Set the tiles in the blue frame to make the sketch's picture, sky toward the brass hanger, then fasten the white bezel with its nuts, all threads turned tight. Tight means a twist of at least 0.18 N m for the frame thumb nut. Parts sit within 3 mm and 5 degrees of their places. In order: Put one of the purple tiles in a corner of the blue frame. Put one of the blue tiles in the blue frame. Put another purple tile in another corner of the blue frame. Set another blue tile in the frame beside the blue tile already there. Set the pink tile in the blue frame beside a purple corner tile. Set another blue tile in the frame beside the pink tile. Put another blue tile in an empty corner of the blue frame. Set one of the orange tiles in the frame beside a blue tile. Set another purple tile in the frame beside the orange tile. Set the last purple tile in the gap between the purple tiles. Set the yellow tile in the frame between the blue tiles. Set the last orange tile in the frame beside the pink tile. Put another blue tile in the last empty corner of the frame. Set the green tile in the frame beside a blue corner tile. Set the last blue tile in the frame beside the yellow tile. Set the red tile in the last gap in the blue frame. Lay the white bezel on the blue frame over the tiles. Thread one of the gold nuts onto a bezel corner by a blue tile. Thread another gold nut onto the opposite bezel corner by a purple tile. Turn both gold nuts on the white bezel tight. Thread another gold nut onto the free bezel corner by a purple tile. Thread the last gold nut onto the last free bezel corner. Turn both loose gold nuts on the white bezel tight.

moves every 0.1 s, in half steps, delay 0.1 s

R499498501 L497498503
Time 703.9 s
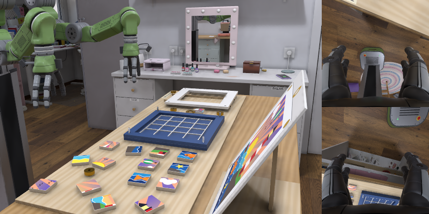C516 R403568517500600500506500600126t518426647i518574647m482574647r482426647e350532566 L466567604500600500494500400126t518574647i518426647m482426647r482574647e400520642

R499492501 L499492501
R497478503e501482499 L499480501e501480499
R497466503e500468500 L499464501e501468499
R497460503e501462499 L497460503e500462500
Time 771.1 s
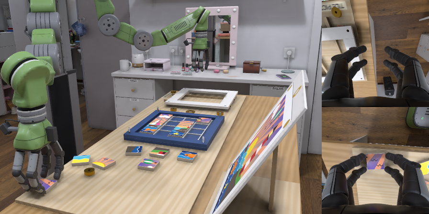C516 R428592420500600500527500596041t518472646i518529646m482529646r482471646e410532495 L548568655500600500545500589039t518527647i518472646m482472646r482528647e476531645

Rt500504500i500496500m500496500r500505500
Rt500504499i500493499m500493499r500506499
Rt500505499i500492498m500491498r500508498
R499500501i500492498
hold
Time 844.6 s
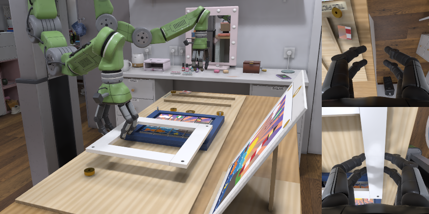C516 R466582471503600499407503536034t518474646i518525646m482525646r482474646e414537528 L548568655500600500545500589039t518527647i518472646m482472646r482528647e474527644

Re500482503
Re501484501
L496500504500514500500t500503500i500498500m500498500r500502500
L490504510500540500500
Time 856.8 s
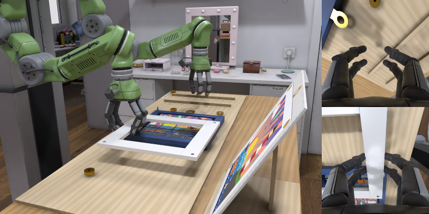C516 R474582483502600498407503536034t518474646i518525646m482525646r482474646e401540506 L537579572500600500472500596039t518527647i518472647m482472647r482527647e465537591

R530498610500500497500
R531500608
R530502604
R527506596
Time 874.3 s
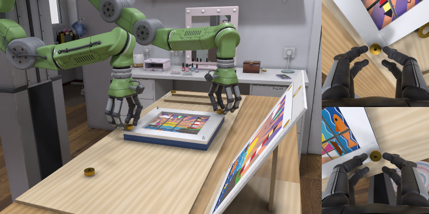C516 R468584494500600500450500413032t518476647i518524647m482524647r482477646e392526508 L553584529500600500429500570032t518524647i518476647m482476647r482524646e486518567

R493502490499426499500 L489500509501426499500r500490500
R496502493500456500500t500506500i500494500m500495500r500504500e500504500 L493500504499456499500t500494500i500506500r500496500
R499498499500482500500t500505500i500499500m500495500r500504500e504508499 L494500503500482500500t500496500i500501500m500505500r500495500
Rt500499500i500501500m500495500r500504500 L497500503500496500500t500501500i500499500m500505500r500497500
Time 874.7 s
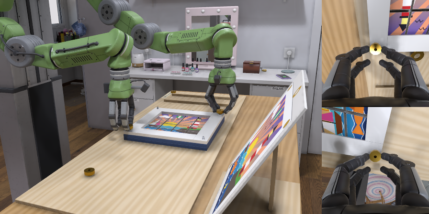C516 R467584493500600500485500401022t518481647i518520647m482518647r482481646e392526508 L552584530500600500408500539023t518519647i518480647m482481647r482518646e484521568

Rr500504500 L499500501t500498499i500503499m500501500r500499500
Rt500505498i500492497m500495498r500505498 Lt500490496i500516494m500512495r500488495
R497500500t500516495i500479492m500483492r500516493 Lt500480492i500528488m500523488r500476488
Rt500523490i500468485m500473485r500527486 Lt501475488i500534482m500529483r500470483
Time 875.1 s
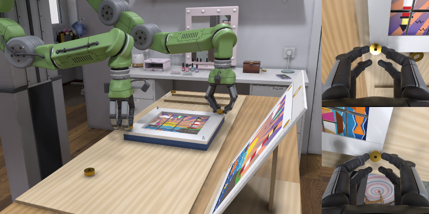C516 R467584493500600500485500401020t518482646i518519646m482511644r482488644e392526508 L552584530500600500408500539020t518518646i518482646m482493642r482506642e484521568

Rt500525489i500466483m500474485r500526486 Li500533483m500520488r500479488
R496500501m500481489r500520489 Lm500519490
Rt500523490i500469485m500482491r500517491 Lt500477489i500532484r500482490
Rt500521490i500470486m500484492r500516492 Lt499477490m500518491
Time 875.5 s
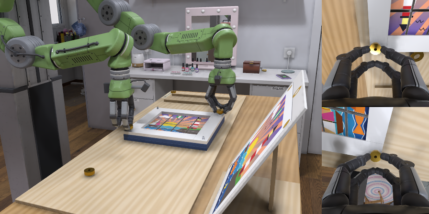C516 R467584493500600500485500401018t518484646i518518646m482504642r482494642e392526508 L552584531500600500408500539019t518517646i518482646m482494642r482505642e484521568

Rt500520491i500471487m500485492r500515493
R499500501500504500500t500519492i500473488m500487493r500513493 L497496500500504500500t500478490i500531485m500517491r500483491
R499500504500526500500t500518492i500474489m500488494r500512494 L501498499500526500500
R500500508500556500500i500475489m500489494 L507498496500554500500t500479491i500530486m500516492r500484492
R504500513500588500500t500517493i500476490m500489495r500511495 L510498490500584500500t500480491i500529487m500515492r500485492
R509500514500610500500 L510498487500606500500
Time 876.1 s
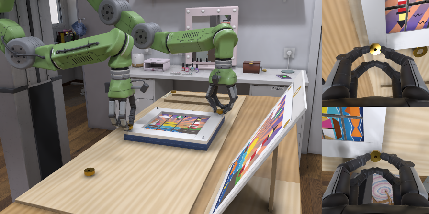C516 R468584494500600500458500409019t518484646i518518646m482505642r482494642e392528508 L553584530500600500422500562019t519517646i518482646m482494642r482505642e486519567

R513500513500620500500m500490495 L508498483500614500500i501527488m500514493r500486493
R514500511500622500500 L504498482500616500500t500481492i501527488m500513493
R516500507500624500500t500516493i500477491r500510495 L500498480500616500500i501526488r500487493
R517500503501624499500m500491495 L497498480500616500500i501526489m500513494
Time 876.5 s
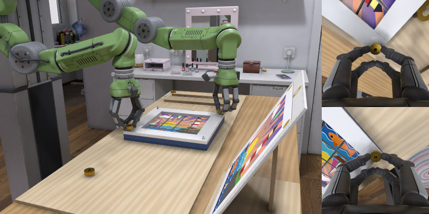C516 R471584496500600500404500473019t518484646i518519646m482505642r482493643e396533508 L555584526500600500494500600019t519517646i518482646m482494642r482505642e489513564

R517500497501622499500i500478491r500509495 L491498480500616500500
R515500493500622500500t500515494r500509496 L487498482500614500500
R513500490500622500500 L484498485499614501500t499482492i501525489m500512494r500488494
R511500486500622500500 L481498488499616501500i501524489m500511494r500489494
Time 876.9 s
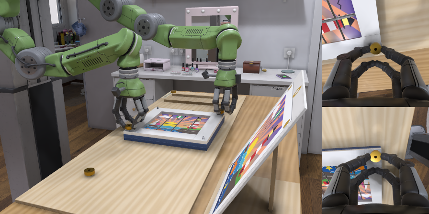C516 R475584495500600500419500559019t518484646i518519646m482505642r482493643e400537507 L554584522500600501570499571019t519517646i518482646m482494642r482505642e488512562

R507500484500622500500 L479498493500616500500t499482493i501524490
R504500482500624500500 L479498496499616499500i501524490m500511495
R498500482500622500500 L477498500500616500500t500483493i501524490r500489495
R496500482499622499500 L477498503500616500500i502524490m500510495
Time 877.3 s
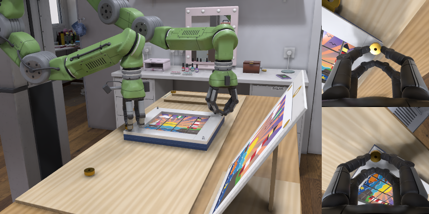C516 R476584492499600500496500600019t518484646i518519646m482505642r482493643e403540506 L550584521500600500600500494019t519517647i518482646m482494642r482505642e484516563

R491502483499622499500 L479500507500616500500i502523490r500490495
R487500485500622500500 L480498512500616500500t499484494i502522491m500509496r500491496
R484500487500622500500e494512500 L485498516501616501500t499485494i502522491e489502511
R481502490500624500500e490512502 L488500519501616501500i502521491m500508496r500492496e492498511
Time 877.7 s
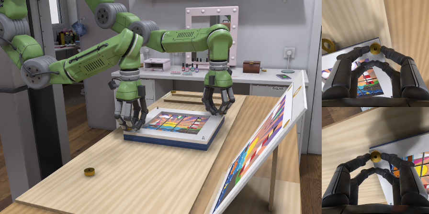C516 R474584488500600500575500566019t518484646i518519646m482505642r482493643e402543506 L546584523501600500561500421020t519517647i518482646m482494643r482505643e481519565

R480502495500622500500e487514502 L490500519500616500500i502521492e493498513
R479500499500622500500e490516502 L495498520500616500500t500486494i502520492m500507497r500493496
R480500503500622500500e487512502 L500498520500616500500i502520492
R480502506500618500500t501512496i499483494m500493497r500507497e487508502 L503500520501616501500i502520492r500493497
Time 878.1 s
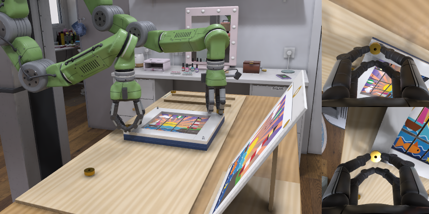C516 R471584488500600500598500482019t518483646i518519646m482505642r482493643e399546506 L545584527501600500481500402020t518517647i518481647m482494643r482505643e479519568

R485500507500592500500t500504499i500494499m500498499r500502499e490506502 L507500518501616501500i502520492
R490500504499558501500t500499500i500501500m500501500r500499500e497504500 L510498515500612500500t500490496i502516494m500505497r500494497
R497500500499508501500i500501500m500501500r500499500e504500499 L510498510500588500500t500496499i501506498m500502499r500498499
R504500496500462500500t500498500i500502500m500502500r500498500 L506498506500556500500t500501500i500499500m500499500r500501500
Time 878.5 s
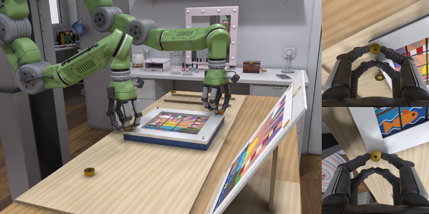C516 R468584489500600500573500432022t518482647i518520647m482506643r482492643e398547507 L548584530500600500416500446020t519517647i518481647m482493643r482505643e481516569

R511498494500420500500t500498500i500502500m500502500r500498500 L500496500500508500500t500501500m500499500
R514496494500392500500t500495500i500505500m500508501r500492501 L494494494500462500500t500502500i500498500m500498500r500502500
R517496497500380500500t500494499m500512502r500489502 L490494490500422500500t500502500i500498500m500498500r500502500
R518498501500378500500i500501500m500513503r500489503 L487496490500398500500t500505500i500495500m500492501r500508501
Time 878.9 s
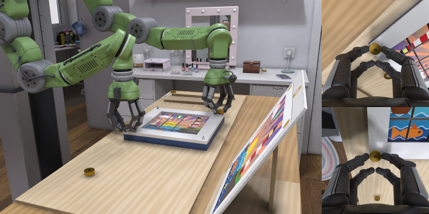C516 R471584487500600500599500487029t518478647i518523647m482510643r482488644e400544506 L548584529500600500418500442025t519520647i518479647m482492643r482507643e481516568

R516500507500376500500t500499500m500510503r500492503 L487498487500388500500t500505499i500495499m500489502r500512502
R514498511500378500500m500506502r500495502 L490498485500386500500t500503500i500497500m500488503r500512503
R513498513500378497500 L494498483500386500500i500501500r500509503
R510498515501378499500m500502500r500498500 L498498484501386499500m500495502r500506502
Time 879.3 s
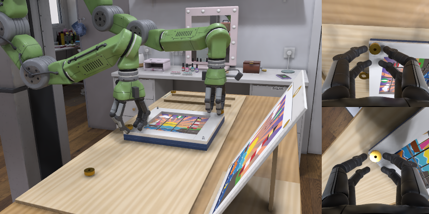C516 R475584489500600500572500570032t518476647i518524647m482522646r482478647e402541506 L546584526500600500486500401034t519524647i518474647m482481645r482519645e480518567

R504498518500378500500e500476503 L503498486501386499500m500497501e506500491
R503498520499378499500m500501500e499484501 L505498486499386499500r500502500e511496489
R497500520499378499500e493480504 L507498487499384499500e508496494
R493500518500378500500 L510498490500386500500r500501500e518490487
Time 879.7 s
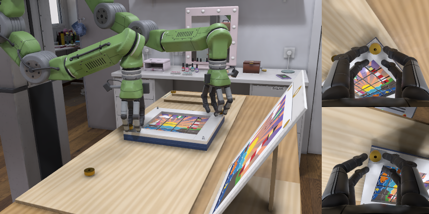C516 R476584492500600500490500600031t518476647i518524647m482523646r482476647e402538507 L547584523500600500564500423032t519524647i518476647m482477646r482523647e482518565

R488498519500378500500 L514496491500386500500e521484487
R485498516500378500500 L515498496500386500500e518482490
R485498513500378500500 L516498501499384499500e518484493
R483500509500378500500 L514498505499386499500e515484496
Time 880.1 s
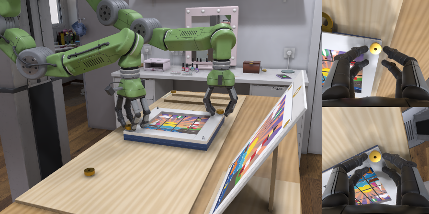C516 R474584496500600500416500554031t518476647i518524647m482523646r482476647e398534507 L550584521500600500600500496032t519524647i518476647m482477646r482523647e486515563

R480500506500378500500 L514498508500386500500
R479498502500378500500 L513498510500386500500
R479498496500378500500 L510498513501386499500
R481500490500378500500 L507498515501384499500
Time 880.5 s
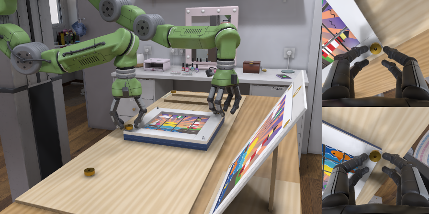C516 R470584496500600500405500469031t518476647i518524647m482523646r482476647e394530508 L553584523500600500570500572032t519524647i518476647m482477646r482523647e488512563

R486500489500378500500 L504496518499384499500
R487498487500378500500 L500498520499386499500
R490498485500378500500 L497498520500386500500
R494500483500384500500t500503500i500497500m500498500r500503500 L495498520500386500500
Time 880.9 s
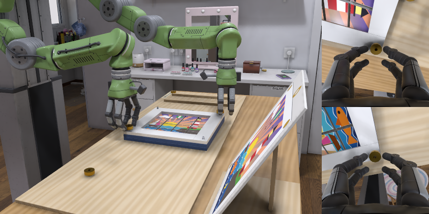C516 R468584494500600500465500406031t518476647i518524647m482523646r482476647e392526508 L555584526500600500493500600032t519524647i518476647m482477646r482523647e488515565

R497502486500410500500t500505500i500495500m500496500r500505500 L490500519500386500500
R500502492499438499500t500505500i500495500m500496500 L486498514500386500500
R499500496499468499500t500505500i500494500m500496500r500505500 L483498512500386500500
Rt500501500i500494500m500496500r500505500 L482500510500390500500t500496500i500503500m500503500r500497500
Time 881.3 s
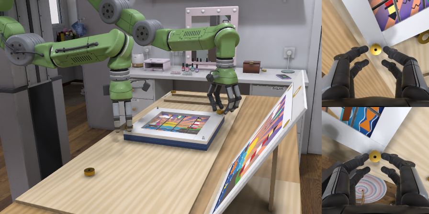C516 R467585491500600500524500403023t518480647i518519647m482520646r482481647e392524508 L553584529500600500421500561032t519524647i518476647m482477646r482523647e485520568

Ri500499499m500496500r500505500 L485502507500414500500t500494500i500506500m500505500r500495500
Ri500500499m500496500 L490502504500440500500t500494500
Rt500511496i500486494m500489496r500511495 L493500502500470500500t500494500i500506500m500505500r500495500
R499500501t500520492i500473488m500478490r500522489 L496500501500490500500t500499499i500500499m500505500r500495500
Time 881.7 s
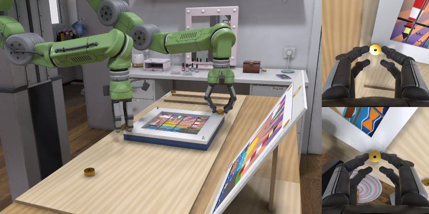C516 R467585491500600500525500403023t518480647i518519647m482516646r482486647e392524508 L551584530500600500400500509024t518520647i518480647m482481647r482519647e483522569

Rt500526488i500464482m500471484r500529483 Lt500494498i500507498m500505499r500495499
Rt500524489i500466483m500480488r500521488 Lt500486494i500521492m500516493r500484493
Ri500467484m500482490r500518490 Lt500478490i500532485m500526486r500474486
Rt500522490i500469485m500484491r500516491 Lt500475488i500535482m500526485r500474485
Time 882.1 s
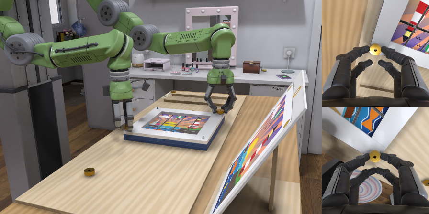C516 R467585491500600500525500403018t518482646i518517646m482506642r482496642e392524508 L551584530500600500400500508021t518518647i518481647m482492643r482509643e483522569

R499498501t500521491i500471486m500485492r500515492 Lm500519490r500481490
R500496503i500472487m500486493r500514493 Lt500477490i500533484m500517491r500483491
Rt500520491r500513493 Li500532484
Rt500520492i500473488m500487494r500513494 Lt500478491i500531485m500516492r500484492
Rt500519492r500512494 Lt500479491i500530485m500515492r500485492
Lt500480491i500529486m500514493r500486493
R499498504500514500500t500518492i500474488m500489494r500511494 L500498503500514500500t499481492i500528488m500512494r500488494
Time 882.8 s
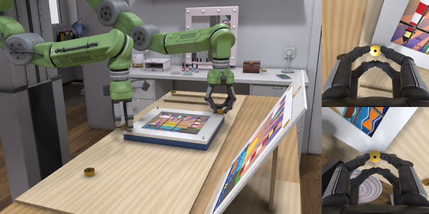C516 R467585491500600500525500403019t518482647i518517647m482506643r482495642e392524508 L550584530500600500400500508019t519517646i518482646m482495642r482506642e483522569

R497498509500540500500t500518493i500475489r500511495 L503498503500540500500t499482492i500526488m500511494
R499498513500570500500m500489495 L507498501500570500500t499483493i500526489m500511495r500489495
R502498518500598500500m500490495r500510495 L511498500500596500500i500525489m500510495r500490495
R505498521500616500500 L513498496500610500500
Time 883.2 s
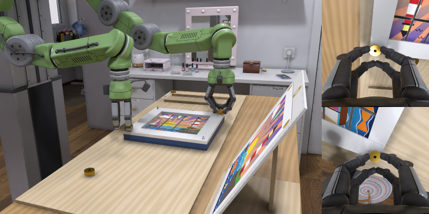C516 R467585492500600500488500401019t518482647i518517647m482506643r482495642e392526508 L552584530500600500409500542020t518517646i518482647m482495642r482506642e485520568

R509498520500622500500t501516493i500476490 L510498493500614500500t500484493m500509495
R512498517500622497500t501516494i500477491m500491496r500509496 L507498490500616500500
R514498514500620497500t501515494i500478491m500492496r500508496 L506498489500614500500t500484494i500524490m500509496r500491496
R519498510500620500500 L501498487499614499500
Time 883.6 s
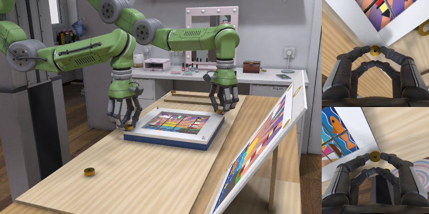C516 R469585496500600500416500446019t518482647i518518647m482507643r482495642e394531508 L554584527500600500470500596020t518517646i518482647m482494642r482506642e488515565

R520498505500622500500t500514494i500478491m500493496r500507496 L498498487499614499500
R518498501500622500500i500479492m500493497r500507497 L496498487500614500500
R517498497501622499500t500513495r500506497 L493498487500614500500t500485494i500523490m500508496r500492496
R515498493501622499500 L490498490500614500500i500522491
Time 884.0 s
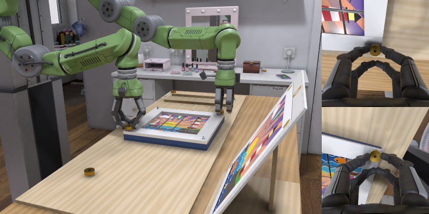C516 R473585496500600500405500531019t518482647i518518647m482507643r482495642e398535507 L554584524500600500551500586020t519517647i518482647m482494642r482506642e488513564

R514500489500620500500 L486498492500614500500t500486494m500507497r500493497
R510500487500620500500 L484498496500614500500
R507498484500622500500 L483498497500614500500i500521491
R503500483500622500500m500494497 L483500500500614500500
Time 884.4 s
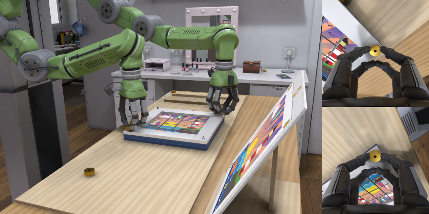C516 R476585494500600500464500593019t519482647i518517647m482507643r482495642e402539506 L551584522500600500598500520020t519517647i518482647m482494642r482506643e486514563

R500500483500620500500i500480492 L482498504500614500500
R496498485499620501500 L482498507500614500500
R490498485499620501500 L485500510500614500500
R487500487500622500500 L486498511499614501500t500485494i500522491m500508496r500492496
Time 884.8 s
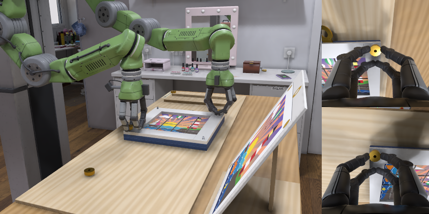C516 R476585490500600500550500587019t519482647i518517647m482507643r482495642e403542506 L548584523501600500581500441020t519517647i518482646m482494642r482506643e482517565

R484500490500622500500 L489498514500614500500
R482498493500622500500 L492500517500614500500
R480498497500620500500 L495500517501612501500
R479500502500620500500 L497498517501614501500
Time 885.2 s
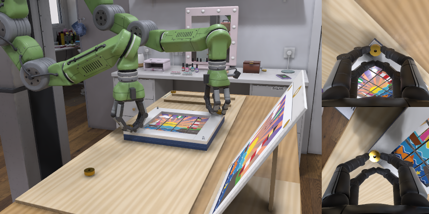C516 R473585487500600500599500516019t518481647i518517647m482507643r482495642e401545506 L546585526500600500511500401019t519517647i518482646m482494642r482506642e481518567

R480500506500622500500 L500498520500614500500
R483500509500606500500t500508498i500490497m500496499r500503499e489502503 L503500517500614500500e500500506
R489498509500576500500t500501500i500500501m500499500r500501500e494498503 L507500515500614500500e509492503
R494498506500532500500t500499500i500501500m500501500r500499500 L507498513500600500500t499492497i500512496m500504498r500496498
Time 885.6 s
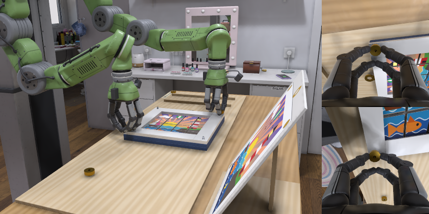C516 R469585488500600500580500440020t518481647i518517647m482507643r482495643e398547507 L547585529500600500434500425020t519517647i518482646m482494642r482506642e481517568

R501496501500486500500t500498500i500501500m500502500r500498500 L506500508500574500500t500501500i500501500m500501500r500499500
R506496497499442501500t500498499i500502499m500502499r500498499 L502498507500532500500i500499500m500499500r500501500
R510496496499408501500t500498499i500502499m500503500r500497500 L494496506500484500500t500502500i500499500m500498500r500502500
R514498497500390500500t500495499i500506499m500510502r500489502 L489496500500440500500t500501500i500498500m500498500r500502500
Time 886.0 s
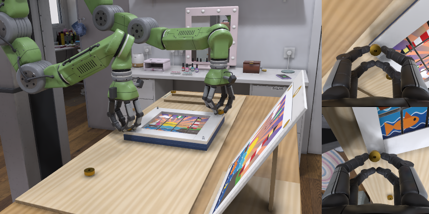C516 R470584488500600500590500456025t518478647i518520647m482509643r482493642e399545506 L548584530500600500410500457024t519520647i518480647m482493643r482507643e481516569

R516498501500384500500t500496500m500512503r500487504 L486496495500408500500t500502500i500498500m500497500r500503500
R516498504500384500500t500499500i500503500m500511503r500488503 L487496490500392500500t500505500i500495500m500489502r500510502
R516498507500386500500r500492502 L489498486500386500500t499504500i500497500m500488503r500512503
R514498508500386500500m500504501r500495501 L494498483500384500500t499501500m500488503r500511503
